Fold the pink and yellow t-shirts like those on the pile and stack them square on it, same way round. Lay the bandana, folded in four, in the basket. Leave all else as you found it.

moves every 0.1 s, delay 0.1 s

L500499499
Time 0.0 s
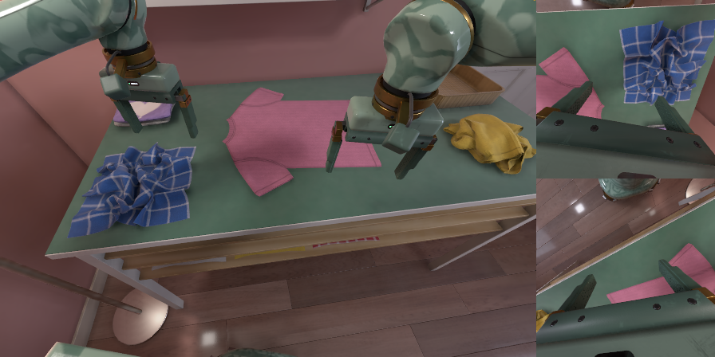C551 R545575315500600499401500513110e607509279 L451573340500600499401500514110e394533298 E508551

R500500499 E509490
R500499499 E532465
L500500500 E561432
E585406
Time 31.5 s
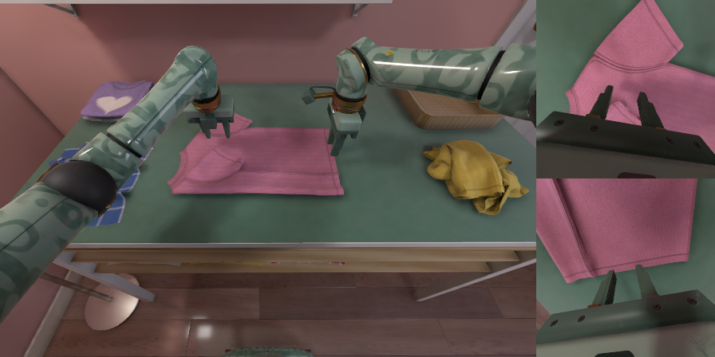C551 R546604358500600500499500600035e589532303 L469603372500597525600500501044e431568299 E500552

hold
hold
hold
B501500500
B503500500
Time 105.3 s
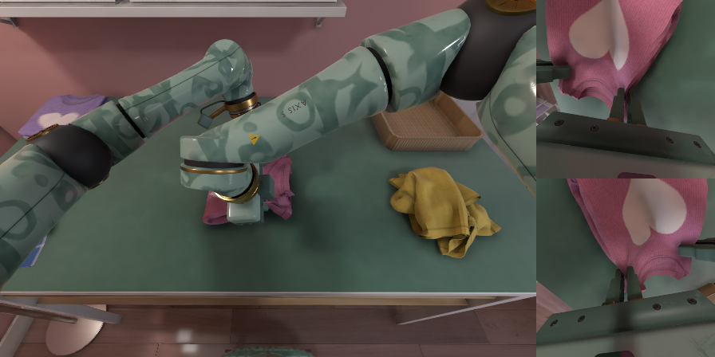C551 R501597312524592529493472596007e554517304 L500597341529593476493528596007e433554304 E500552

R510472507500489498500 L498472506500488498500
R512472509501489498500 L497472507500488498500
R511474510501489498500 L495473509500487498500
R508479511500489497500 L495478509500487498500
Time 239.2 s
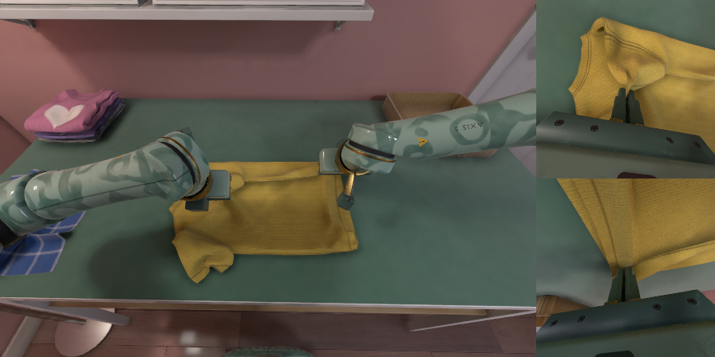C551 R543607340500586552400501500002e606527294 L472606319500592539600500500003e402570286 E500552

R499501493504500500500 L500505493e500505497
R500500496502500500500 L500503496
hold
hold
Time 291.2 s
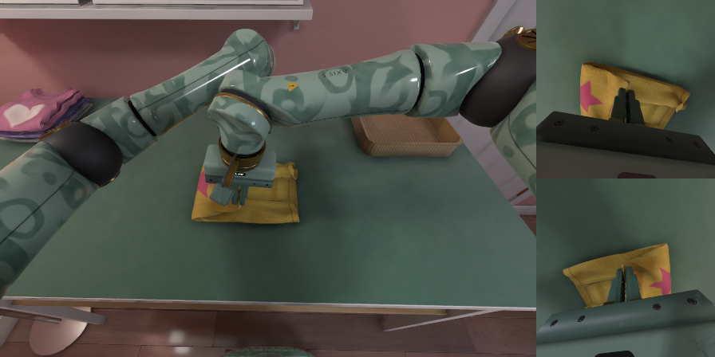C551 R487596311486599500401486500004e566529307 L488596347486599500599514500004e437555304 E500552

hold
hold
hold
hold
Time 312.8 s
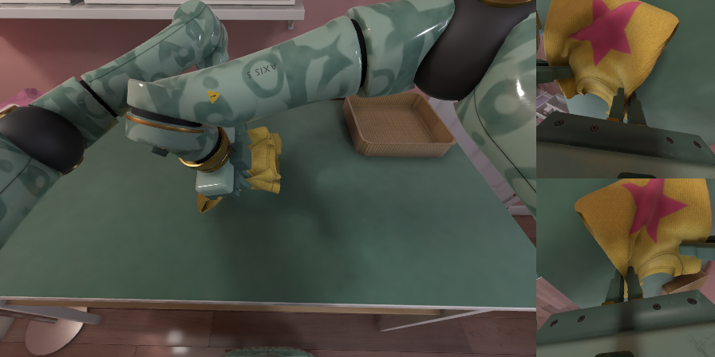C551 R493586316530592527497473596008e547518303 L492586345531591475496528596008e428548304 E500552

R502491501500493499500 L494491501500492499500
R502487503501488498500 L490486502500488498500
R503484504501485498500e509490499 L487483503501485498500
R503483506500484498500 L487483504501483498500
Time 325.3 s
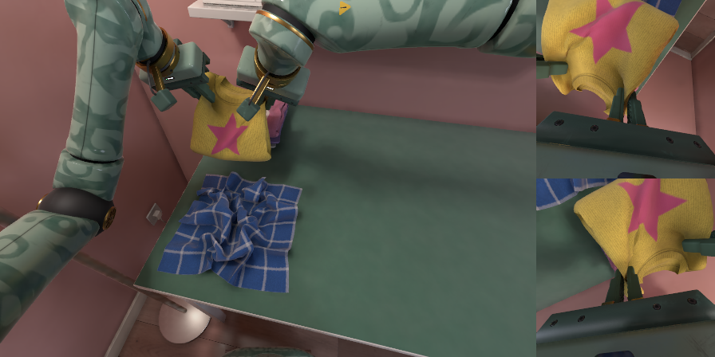C551 R501569357486582555405473517008e576512302 L472568362532582546405528517008e429576295 E500552

R505498524506502499500 L504498524506499499500
R505498525506502499500 L505497526507498499500
R506498526506502499500 L505498527508498499500
R506499526507503499500 L505499527508498499500e510498502
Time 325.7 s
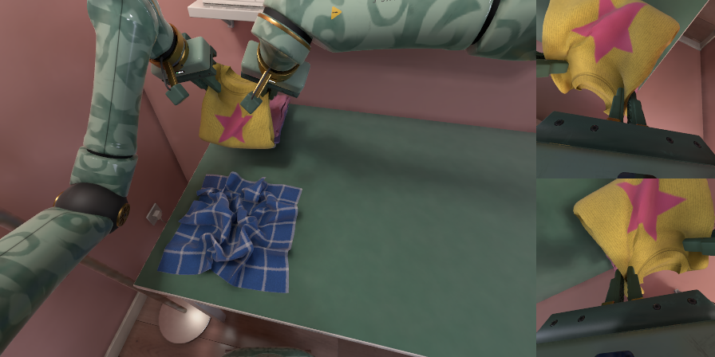C551 R503568368489578562405473517008e574514303 L474568373533577554406528518008e434575296 E500552

R506501526508503498500 L505500527508498499500e509498502
R505504525508502498500 L505503526508498499500
R505505524507502499500 L505505524508499499500
R504504519506502499500 L504504520506499499500
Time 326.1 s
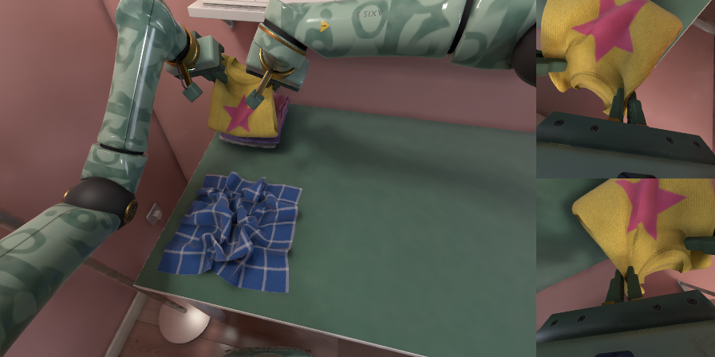C551 R506570379493571570406473518008e571517304 L476570385533571562406527519008e437574297 E500552

R503504513505502499500 L503503514505499499500
L501501506
R501500501
hold
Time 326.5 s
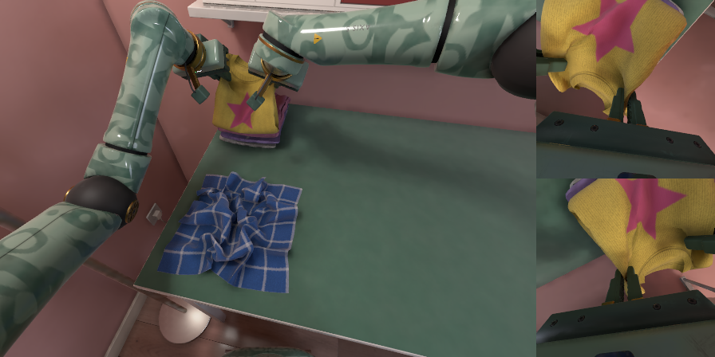C551 R506571383495568573406473519008e570519305 L477571388533568565406527519008e438574297 E500552

L500499500
hold
hold
R501499503501500500500 L501500503501499500500
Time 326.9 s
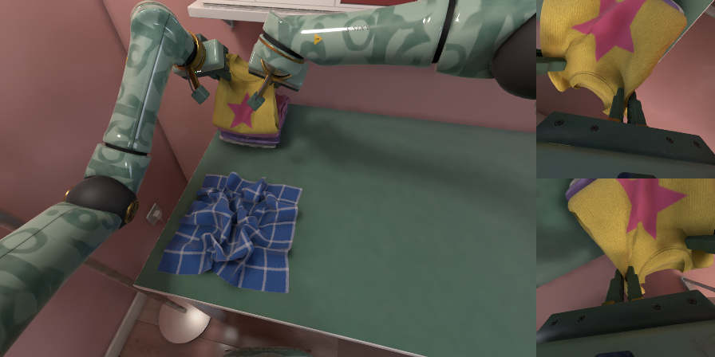C551 R506571383495568573406473519008e570519305 L477571389533568565406527519008e438574297 E500552

R501501508502500500500 L502501507502499500500
R502505512 L503505511502499500500
R503509513501500499500 L503508513
R503511512500500500500 L502511513
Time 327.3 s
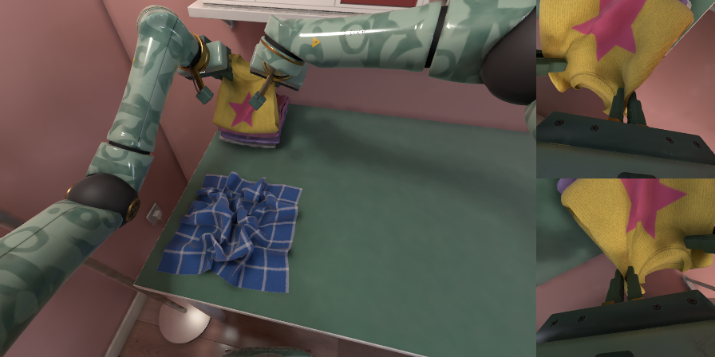C551 R507573388495567574406473519008e568522306 L478573393533567567406527519008e439573297 E500552

R502513511 L502513511499500500500
R502514511499499500500 L502515510498500500500
R502515510498499500500 L502515510498500500500
R502515509498499501500 L501515509498501500500
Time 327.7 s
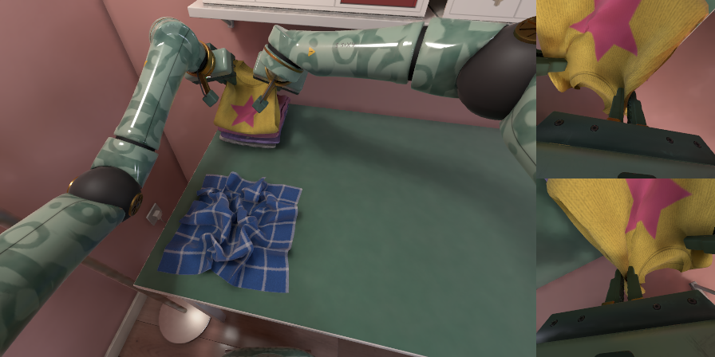C551 R508580393494568573406473518008e565528306 L479580398533568565406528518008e441570299 E500552

R502515508498499501500 L501515508498501501500
R502512506498499500500 L501511506
R501509504 L501508504499500500500
R500504501 L500504501
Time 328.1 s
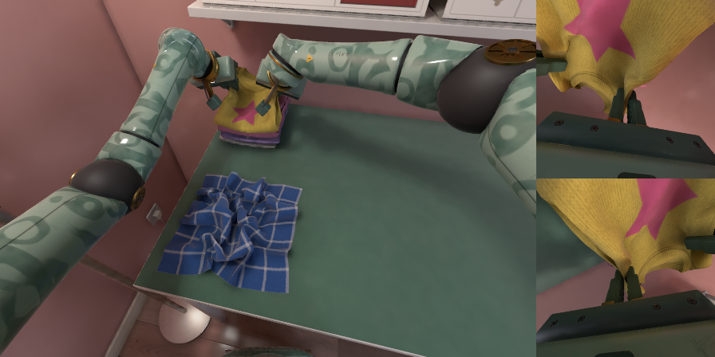C551 R509585396493570571406473518008e563532307 L480585401533570563406528519008e442568300 E500552

R500501500500500500500
hold
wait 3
L500500500
R501500501499500500500 L500501502
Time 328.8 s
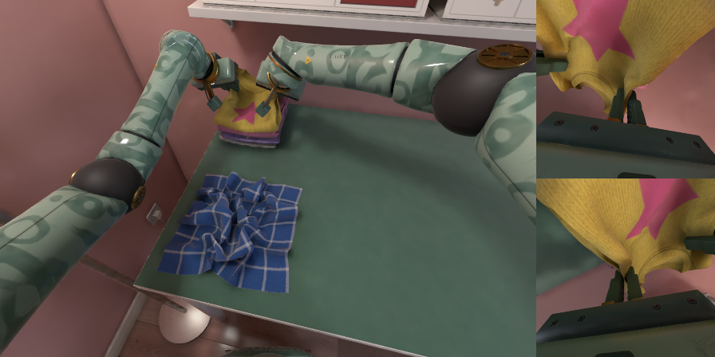C551 R509586396493570571406472518008e563532307 L480586401533570563406528519008e442568300 E500552

R501502503 L500502504499500501500
R501503503499500501500 L501502504498500501500
R501503503499499501500 L501503503
R502503503499499500500 L500503503499500500500
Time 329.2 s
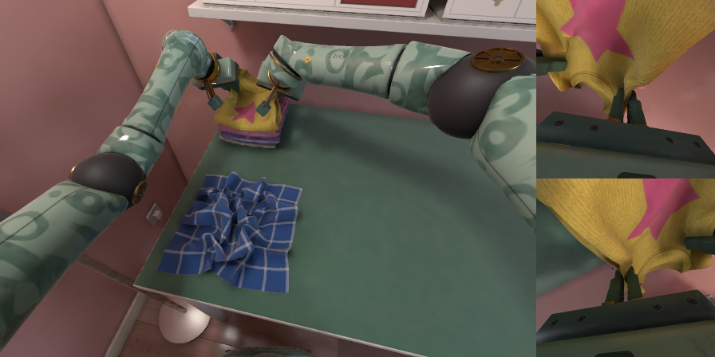C551 R509587397493571570406472519008e562534307 L480587403533572561406528519008e444565301 E500552

R501504502499500500500 L500503503499500500500
R500505501499500500500 L500504503499500501500
R500505501498499500500 L500505502499500501500
R501504502 L500504501499500500500
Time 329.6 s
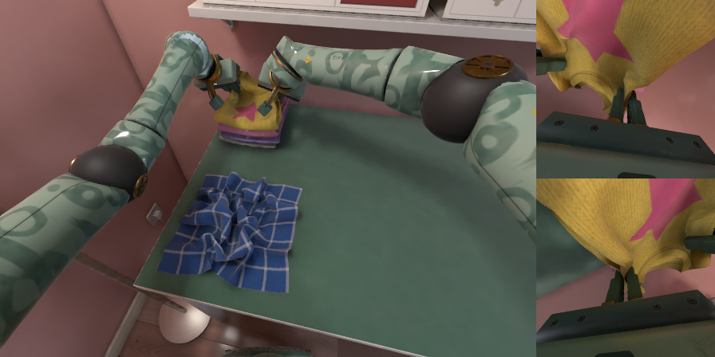C551 R509590398492573568406472519008e560536307 L480589405533573560406527519008e445562302 E500552

R501504501499500500500 L500505501498500500500
R501505501499500500500 L500505501
R500505500498499500500 L500504500499501501500
R500503500 L499503500
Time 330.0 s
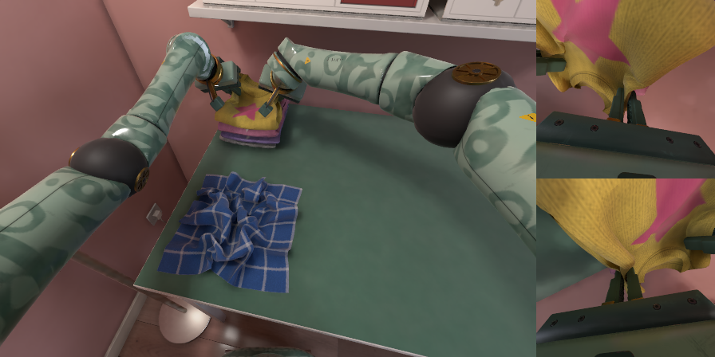C551 R510592399492574566406473519008e558538307 L480591405533574558406527518008e446560303 E500552

hold
hold
hold
L500500499
hold
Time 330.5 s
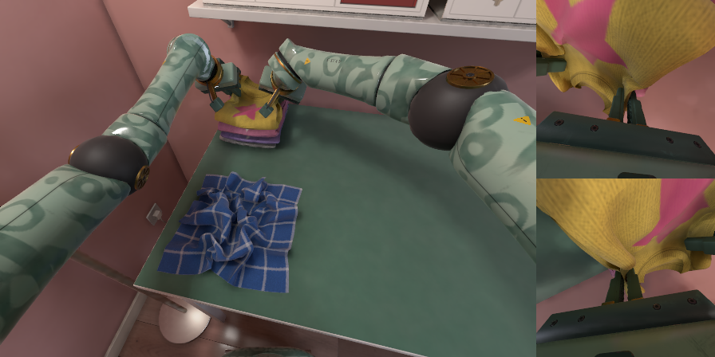C551 R509592399491575566406473519008e558538307 L480592405533575558406527519008e446559303 E500552

hold
hold
R500500499
R500500499500500500505 L499499500500500500505
R502500499500500499500 L498499500500500501500
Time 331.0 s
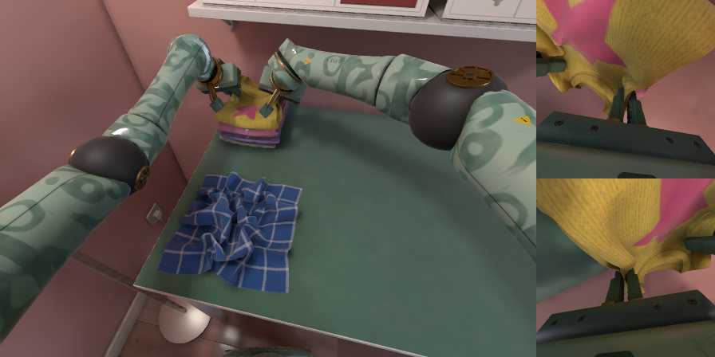C551 R509592399491575566406473519013e558538307 L480592405533575558406527519013e446559303 E500552

R504499499500500497520 L496499500500499503520
R507499498499500495500 L494499500501499505500
R508499498499500494516 L492499501501500507516
R509499497499501493500 L491499501501500507500
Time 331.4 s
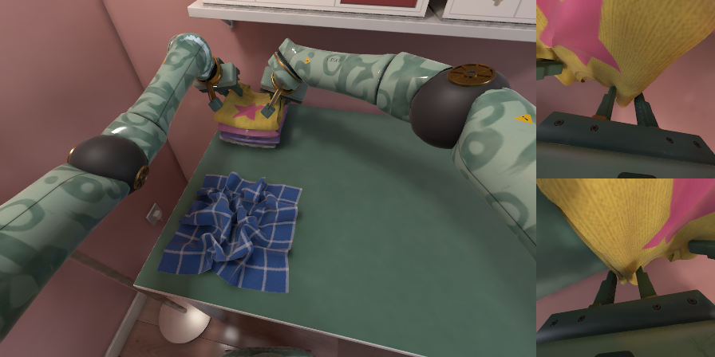C551 R512592399496576565404479519049e558537307 L477592406528576558404520519049e446559303 E500552

R508499497499501493507 L492498501501500506507
R507499498499500495500 L493498501501500505500
R505499499499500497500 L495499500501500504500
R503499499499500498500 L497499500
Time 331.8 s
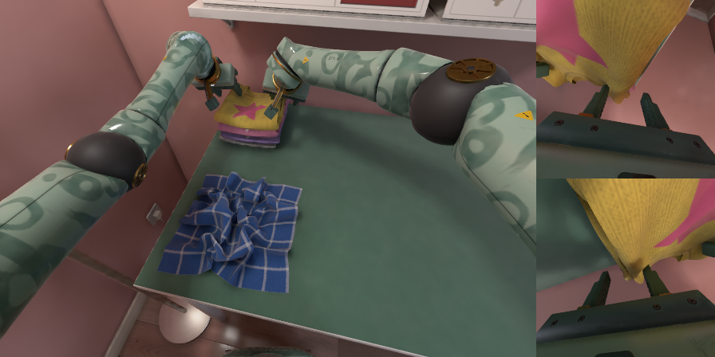C551 R515592398502577564403486520056e557536307 L474592406522577559403513519056e446558303 E500552

R501499499
hold
L501499499
R500498499 L501498499
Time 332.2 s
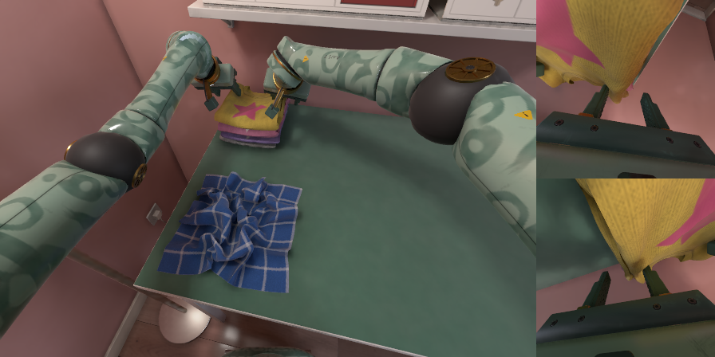C551 R515592398503577564403487520056e557536307 L474592406521577560403512519056e446558303 E500552

R500493498502500500500 L500493498502500500500
R500487495503500499500 L499487496503500499500
R499481490504500499500 L498481490504500499500
R498478485503501499500 L497478486504500499500
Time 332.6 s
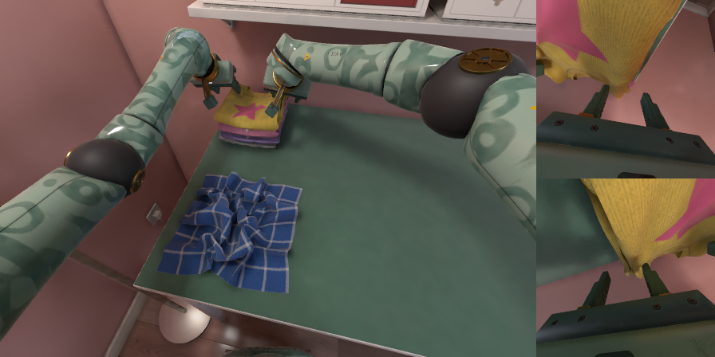C551 R515588396504575566403488519056e561531307 L474587404522575563403512519056e443563302 E500552

R498478481503501499500 L495478482503500499500
R499480479 L494480480
R499482476 L493483477501500500500
R500484475 L493485476500500500500
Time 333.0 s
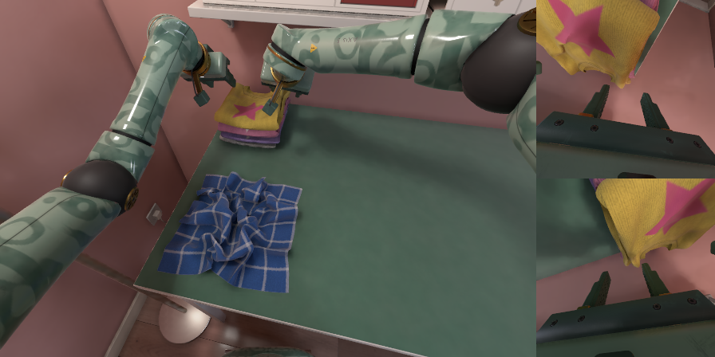C551 R515579387505573569403488520056e567522306 L471579396522572565403512520056e438570299 E500552

R500486474 L492487475
R501489473499500500500 L492488475499500500500
R502491472 L491491475498500501500
R502492472498500500497e514490495 L491493474498500501497
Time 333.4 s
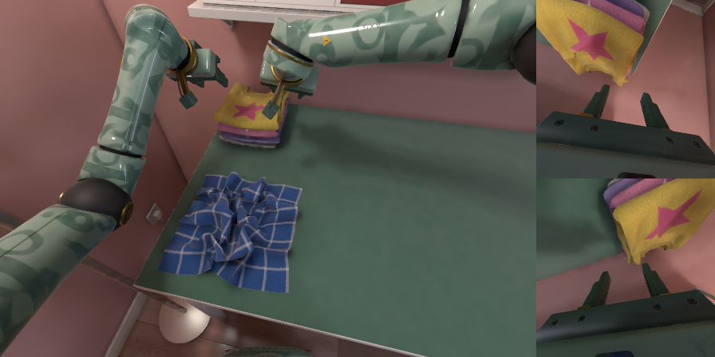C551 R515574376505573568403488519056e573514303 L468574386522573565403512520056e435576295 E500552

R504494471496500500500 L491494474497500501500
R505496470495499500500 L491496474495500502497
R506497471494499499500 L490497474494501503500
R507498472494500499497 L490498475494501503500
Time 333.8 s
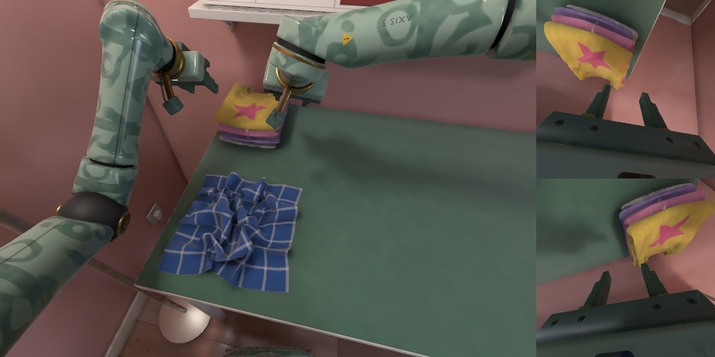C551 R518572362504578563402490519050e579511301 L463572373520578560402510520052e432579293 E500552

R506499477495500499500 L492499480495500502500
R505499483496500500500 L494499486496500502500
R503500491497500500500 L497500493
hold
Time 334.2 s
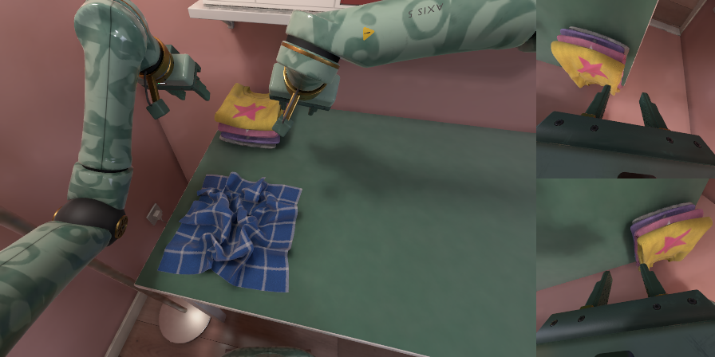C551 R519572357504580560402491520050e582508299 L461572368518580557402508519052e431580292 E500552

hold
hold
hold
B497494501
B491484503
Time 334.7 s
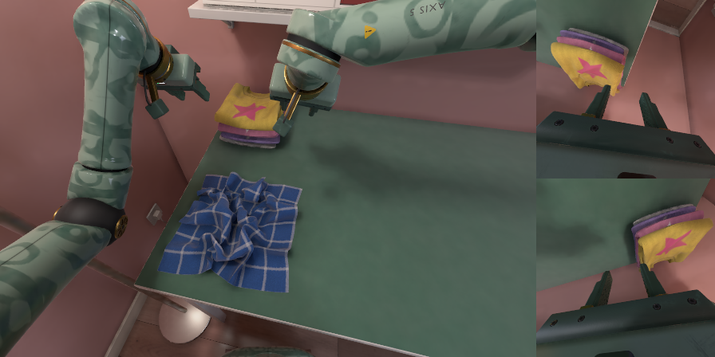C552 R520572357505581559402491520050e583508299 L461572368518581556402509519052e432580292 E500552

B485474504
R503498497 B480466505
B477462507
B477461507
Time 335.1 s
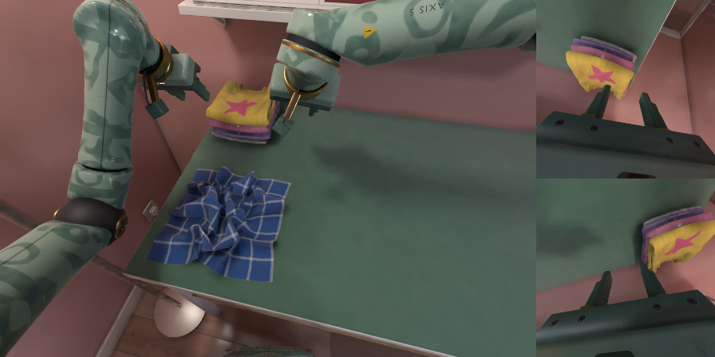C551 R519572357505581559402491520050e584508298 L461572369518581556402509519052e433580291 E500552

B479463506
B482469505
B487478504
B494489502
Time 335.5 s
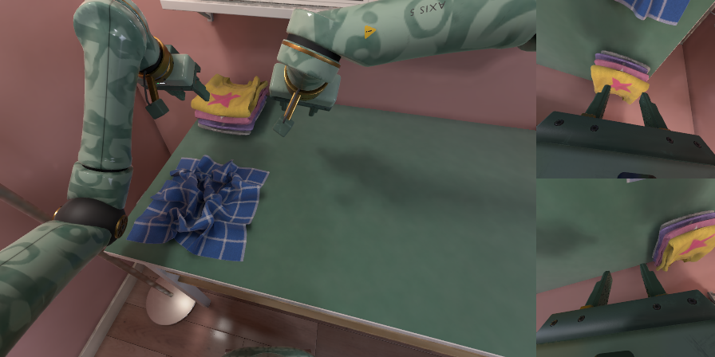C551 R519572357504580559402491520050e582508299 L461572369518581556402508519052e432580292 E500552

hold
hold
hold
hold
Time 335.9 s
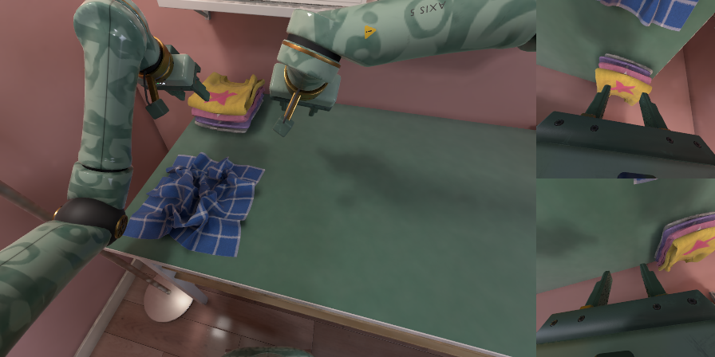C551 R520572356505581559402491520050e583508299 L461572368518581556402509519052e432580292 E500552

R499500498499502501500 L499500498499503502497
R496502498498505503500 L497502498499506504500
R494503497497509504500 L495503497498509506500
R493504496496511505497 L495503495497511507500
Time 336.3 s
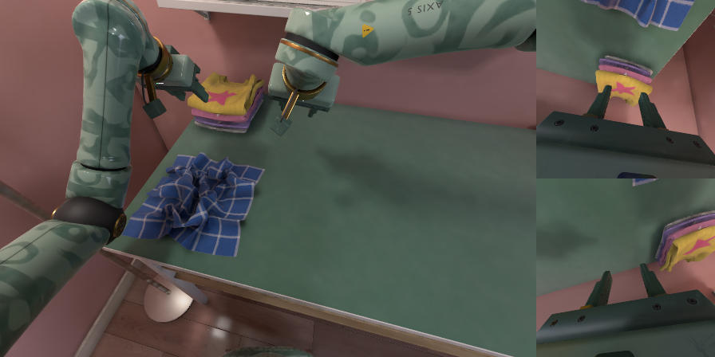C551 R519573356505582557404489525050e581509300 L460572368518582554403505525049e430580292 E500552

R492504496495512506500 L494504494497512508500
R493504496495512506500 L494505495497513509497
R493505496496512506500 L494505495497513509500
R493505496496512506500 L495504495497512508500e489493502
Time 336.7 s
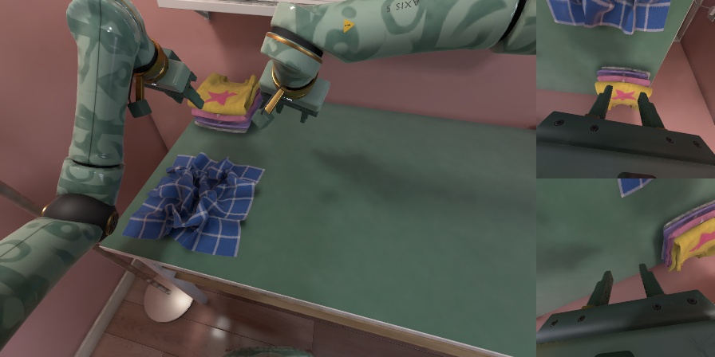C551 R515575355508586550411483543047e576511302 L458574366517586547410495543046e427578293 E500552

R492505496496512506500 L495505495497512508500e484491501
R492505495495512506496 L493505495497513509500e481489501
R493506495495512506500 L493505495497513508500e481488501
R493506496496511506500 L494506496497512508496e483489501
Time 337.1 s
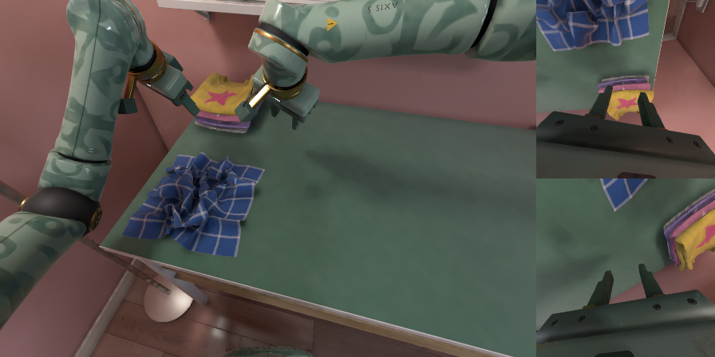C551 R512577353509590542422480560043e573514303 L455577364514590540421486559046e420573293 E500552

R493506496496511506500 L494506496497512508500e488491501
R493506496496512506500 L494506495497513508500e490491501
R493505496496512505500 L494505496497513508500e489490501
R493506495495512505496 L494506496497513508500e489489501
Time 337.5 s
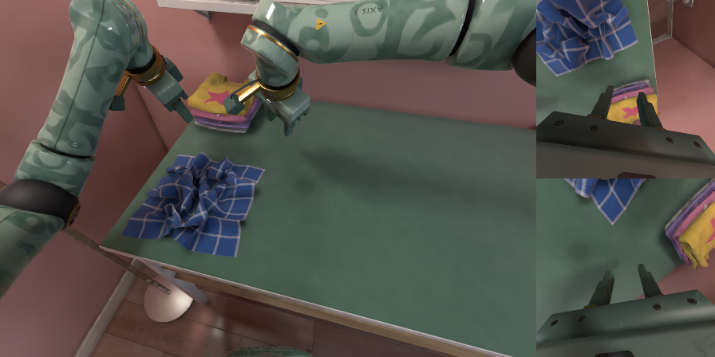C551 R509580351508593535436477574043e570517304 L453580362510593534435480574042e415569294 E500552

R493507495495512505500 L494507496496513507500
R493507496496513505500 L494507495496513505496
R493508495495514504500 L495507495495514504500e495496499
R493508495495514504497 L494508496495514504500e493493500
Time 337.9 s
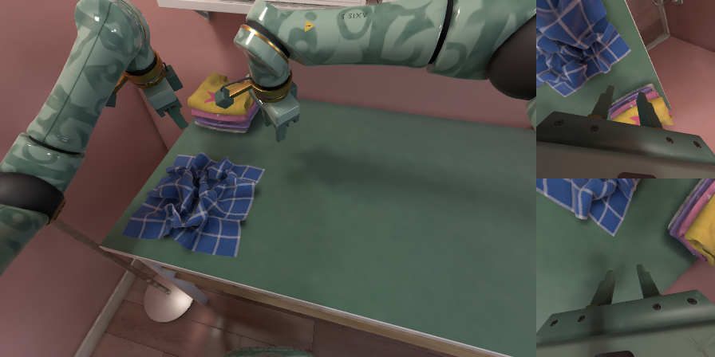C551 R506584350507596527453479586039e567521305 L450583361507596527453479586038e412567294 E500552

R493508496496514504500 L494508496495514504500
R493509496496514503500 L494508495495514503500
R493509495495514503500 L495508496495514503500
R493509495495514504500 L494509496495514503496e498498500
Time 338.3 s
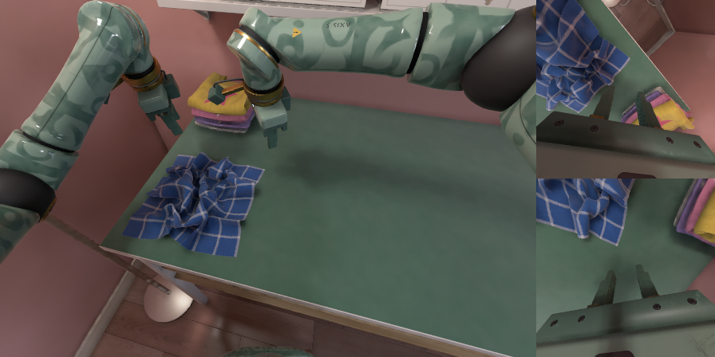C551 R503587348507598519474484595036e563525306 L447587359507598518474484595038e411566294 E500552

R493509496495514504500 L495510496495514503500e495495500
R494510496495514503496 L494510496496514504500e495493500
R493510495495514503500 L493510496496514504500
R493510495496514504500 L494510496495514503497
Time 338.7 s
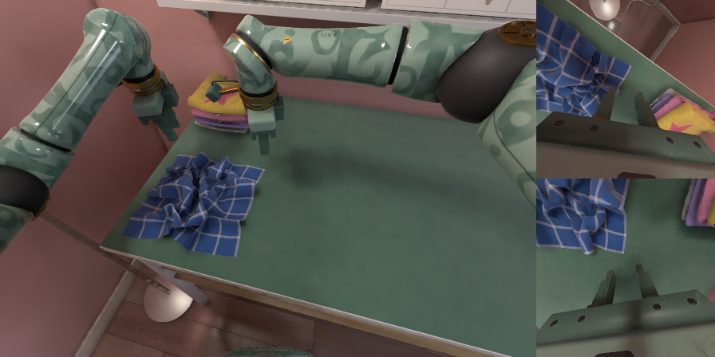C551 R500592346505599509495491599032e560529307 L445591358505599510496490599034e409564294 E500552

R494511496496514504500 L494511496495514503500e501498502
R494511496495514503500 L494510497495514504500e498496501
R494508496496511503500 L495508497496511503500e499497501
R496506497498508502500 L497505498498508502500
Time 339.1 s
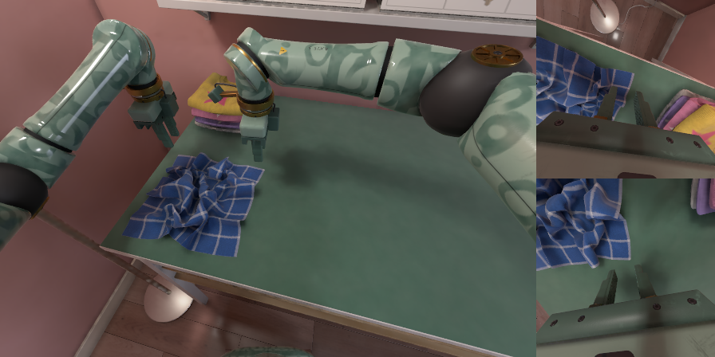C551 R497597344501600501518499598032e558534307 L442596356501600501518499598031e409563294 E500552

R499503499499504501500 L498502499499504501500
R499501499
hold
hold
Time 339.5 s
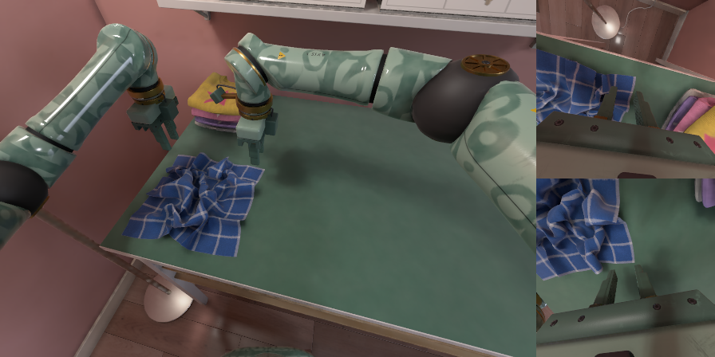C551 R496598344500600500521500598032e558535307 L441597356500600500522500598031e410563294 E500552

R500504500 L501504500
R500510500500500500497 L500510500
R500516500 L499516501
R500520501 L499520501500500500497
